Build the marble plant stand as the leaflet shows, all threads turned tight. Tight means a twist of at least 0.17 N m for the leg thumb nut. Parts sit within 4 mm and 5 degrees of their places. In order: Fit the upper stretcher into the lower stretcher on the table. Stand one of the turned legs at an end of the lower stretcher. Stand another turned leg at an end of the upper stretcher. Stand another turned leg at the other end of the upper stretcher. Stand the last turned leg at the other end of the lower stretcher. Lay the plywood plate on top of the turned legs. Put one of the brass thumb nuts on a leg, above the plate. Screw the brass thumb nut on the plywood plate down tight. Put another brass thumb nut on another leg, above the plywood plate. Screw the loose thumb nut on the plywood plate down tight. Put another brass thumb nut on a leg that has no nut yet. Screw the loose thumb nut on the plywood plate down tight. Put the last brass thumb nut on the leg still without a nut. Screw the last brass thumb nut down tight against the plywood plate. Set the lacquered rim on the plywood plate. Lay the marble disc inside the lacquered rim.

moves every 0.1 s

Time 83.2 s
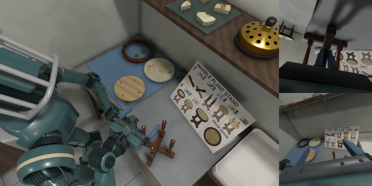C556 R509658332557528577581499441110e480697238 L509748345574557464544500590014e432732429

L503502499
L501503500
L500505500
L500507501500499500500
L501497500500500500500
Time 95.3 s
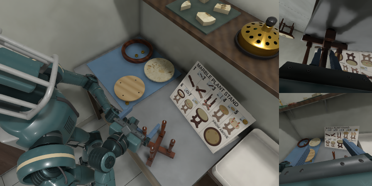C556 R509658332557528577581499441110e480697238 L510752345576553463544501590032e428735428

hold
hold
hold
L499500501
L497499502
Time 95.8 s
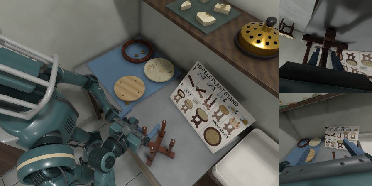C556 R509658332557528577581499441110e480697238 L510752345576553463544501590038e428735428

L489496506
L481491511501500500462
L478489522508503498500
L481487534516506495500
L492489545525511492500
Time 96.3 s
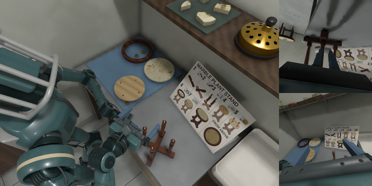C556 R509658332557528577581499441110e480697238 L501747354576555465547490588016e423732437

L502490554533515491500e504457546
L510491560540519491500e507448546
L513492562543521491500e504445541
L515493560542522493500
L516493559541522496500
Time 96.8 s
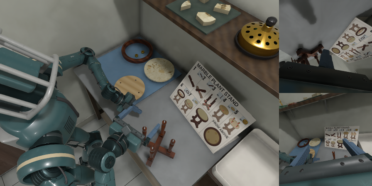C556 R509658332557528577581499441110e480697238 L505743384576562480564434540000e424707459

L517494557540523498500
L518495555539524499500
L520496558541528500500
L523497562543531502500
L525498564542533504500
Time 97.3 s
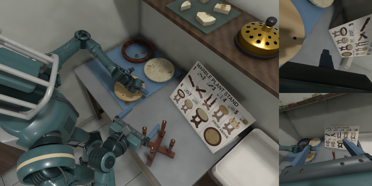C556 R509658332557528577581499441110e480697238 L515741414570571494562435456000e422685467

L524499560539533505500
Re500500500 L523501557536534506500e510466496
L521502552533532506500e513469493
L520502548529529506500e513479492
L515503538523524506500
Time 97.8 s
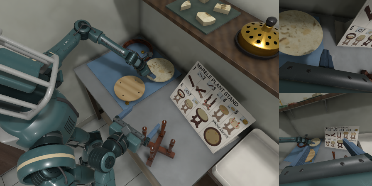C556 R509658332557528577581499441110e481697238 L526742444561579503524485404000e427669465

L510502526516517504500
L504502512509509502500
L501501503
hold
L500500500
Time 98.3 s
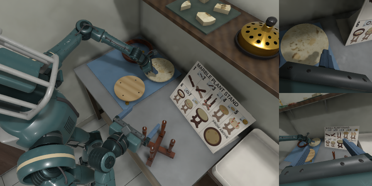C556 R509658332557528577581499441110e481697238 L529743451558581505508500400000e430668464

B499499502
B494495512
B486489528
B477482546
B471476558
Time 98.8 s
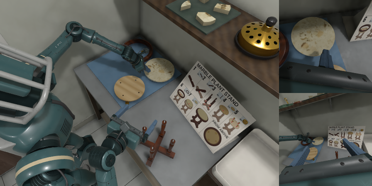C556 R504658336549528582586499449110e484697239 L513743456557581510518500402000e417669461

B468472567
B467472568
B469474564
B474478554
B481484540
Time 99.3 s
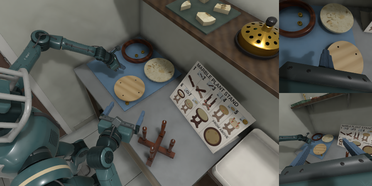C556 R493657341531528591595499468110e495697243 L477742460554581522538500407000e379669444

B489491523
hold
hold
hold
hold
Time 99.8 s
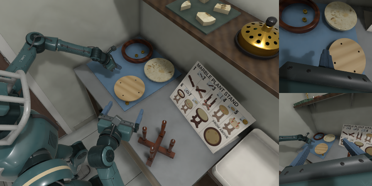C556 R492658342527528592596499472110e497697244 L471743461553581524541500409000e373669440

hold
hold
hold
R504503509497501503460 L500499500500499503500
R508507519494502506460 L500499500500499505500
R513512534490503511460 L501501501
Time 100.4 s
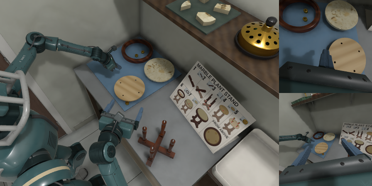C556 R493659346527533590596501470098e499695248 L471742460550583525542502409000e374668439

R516518544486504514460 L500505501
R515524550483505516460 L499511500499501498500
R514529551480506517460 L498516500500501497500
R511533549479507517460 L499515501500501497500
R507538546478507516460 L500510500
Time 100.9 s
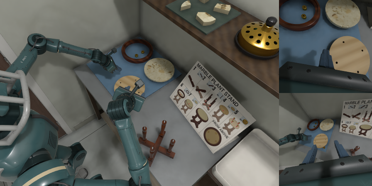C556 R501672370521566572589517459053e505688279 L471748461552582524541500409000e374671440

R502545542479509513460 L500505500
R498552540480511510460
R495556535483512506465
R492556529487513502500
R491559524491515498500e484521528
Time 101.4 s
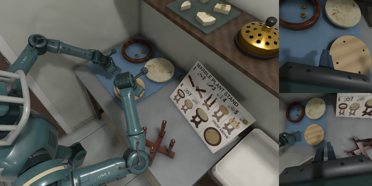C556 R500698390520588542577513437008e500688303 L470749461552582523541500409000e374672440

R492560522495516495500e483524524
R493560521497517493500
R494557521499517492500
R495557522502518491500e482516521
R497556521503517491500e482511521
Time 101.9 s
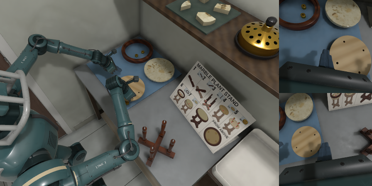C556 R497729401542586528554501416000e490699315 L471749461552582523541500409000e374672440

R499550517503514492500e485505518
R500541512502509495500e487505514
R501527506501505498500e492504507
R500517501e497502502
R500507500501500500500e501499500
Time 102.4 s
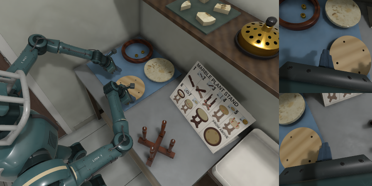C556 R497748407552582523541500409000e484701321 L471749461552582523541500409000e374672440

R500502500
hold
hold
R500500500
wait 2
R503506502 L503507500
R506513504 L506515500500499500500
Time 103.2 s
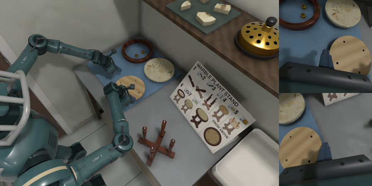C556 R497749407552582524541500409000e484701321 L471750461552582523541500409000e375672440

R509520506499500500500 L509523500
R509523507e492504506 L510526500
R505519507e494498507 L508522498
R501512507e494497508 L505514496
R499505507e494498507 L504506494
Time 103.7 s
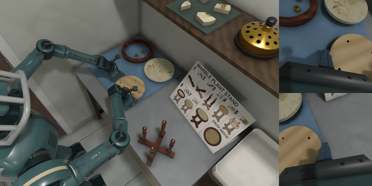C556 R501758410552582523541500409000e481702324 L475761460552582524542500409000e381678438

R497503507 L504503493
R497501507 L503501493
R496501507 L504501492
R495501507 L504501491
hold
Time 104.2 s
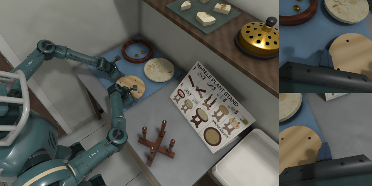C556 R500759411553582521540498408000e479701326 L475761459551582526543502410000e382679437

hold
R495501507502498501500
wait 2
L505501491
R494501507 L506501490
hold
R493501508 L506501489
R493500508 L506500489
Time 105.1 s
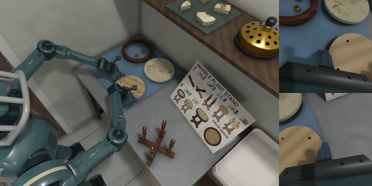C556 R500759412553582521540498408000e479701327 L475761459551582527543502410000e383679437

R493498508 L505498489
R493494508 L505495489
R494490508 L505491488
R494486507 L506487488
R494484507 L506485488
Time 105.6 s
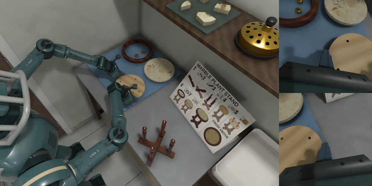C556 R500756412553582521540497408000e479700327 L476758459551582527544502410000e382677438

R493484508 L505486489e500490501
R493487508 L505489489
R494491507 L505493488
hold
hold
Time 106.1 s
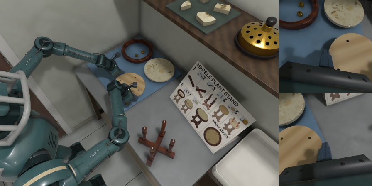C556 R501752412553582521540497408000e481699326 L475754459551582527544502410000e381674438

R493497508
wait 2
R495494504503497501500 L506496485498502499500
R497490500503496501500 L507492480498501499500
R503482493503495501500 L509484471498499499500
R506476487502494501500 L510478463497498499500
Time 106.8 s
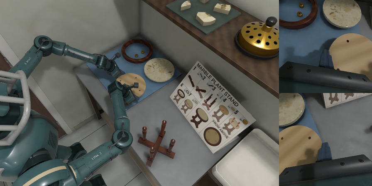C556 R503748408552582523543497410000e484698323 L476750455549582529547503412000e381672438

R510471481502493501500 L512471456497497498500
R511468480503491501500 L512468454497497498500
R513464478503491501500 L513465451497496498500
R513462476503491501500 L514463450497496499500
R513462476502491502500 L515462450498496499500
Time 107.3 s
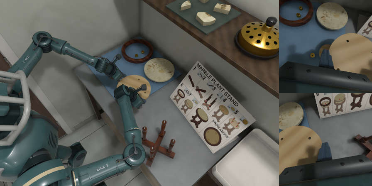C556 R512732393550582529553498415000e498691306 L480734437546582535557503418000e385664436

R512463476502491502500 L514462450498497499500e520476487
R510464475502492501500 L514464450497498498500
R508465473502493501500 L514465449497499498500
R507466469 L514467447497500498500
R505469467503496501500 L513469446
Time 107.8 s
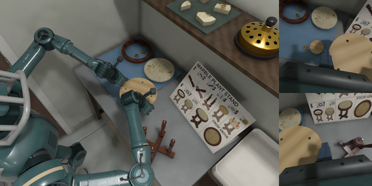C556 R521715375547582532559497420000e505683286 L485717416543582538564502423000e395654429

R502473466 L512473446498502498500
R500477465502497501500 L511477446
R498481462502498502500 L510481445497504499500e521486478
R496483458502499502500 L509483442497505499500
R494486454502501501500 L507486439497506498500
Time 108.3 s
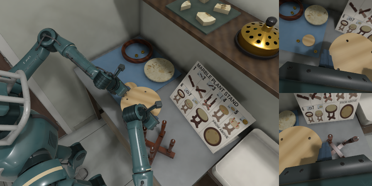C556 R524706351547582532559498420000e506679264 L488707393543582538563503423000e406646419

R492489454502501501500 L506489439497506498500
R490493454502501501500e486493451 L505493440498507498500
R488496452502501501500 L504495439498507499500
R487498451502502501500 L502498437497507499500
R487500452502502501500 L501499438497507498500e519496470
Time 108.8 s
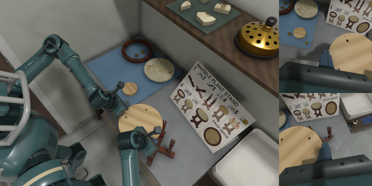C556 R522704323549582529554498416000e497676237 L489705367545582535558503419000e416644406

R488502457502502501500 L501502443497507498500
R489504462502501502500 L502503447497507499500
R491504472502500502500 L504504457497506499500
R494505482502500501500 L505504466
R496504493 L506503477497504498500
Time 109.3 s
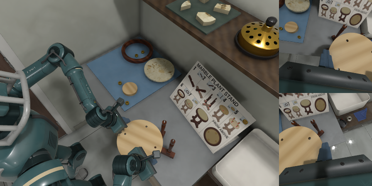C556 R520706304551582527550498413000e482673217 L490708350547582533554503416000e423644393

R497503501 L506502484
L505501489
hold
hold
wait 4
R499500512 L508499493
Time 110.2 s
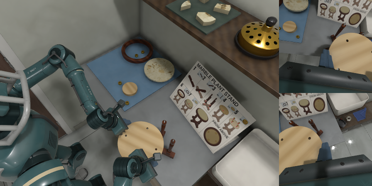C556 R521707303551582527550498413000e480673216 L491708349547582533554503416000e424645392

R506501516502499501500 L514500497498504498500
R514502522 L524501503
R521502526502499501500 L531501508497505498500
R525502529 L536502511
R525502530502499500500 L536503511497505498500e505511498
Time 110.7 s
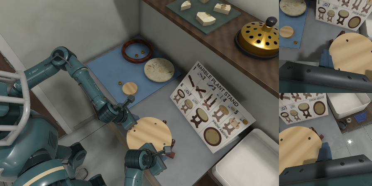C556 R532708310551582525548497412000e489676224 L502710356548582532552502415000e426649393

R521504527 L531504507
R515505523 L524505502498504497500
R507505517 L516505496
R500504513 L509504492
R495501511503498501500
